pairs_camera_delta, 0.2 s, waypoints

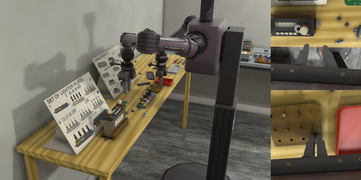R 185 -39 2199, 0 92 40, 37 -37 85, 5. L -46 1 1640, -1 92 39, 44 -35 83, 32. Base. Camera 1661, 1 -92 -40

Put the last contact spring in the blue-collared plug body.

R: position x=+0 y=-13 z=-6 rotation rx=+0.0 ry=-0.2 rz=+0.4 grip=-3 | base forward=+0 left=+0 turn_left=+0.0
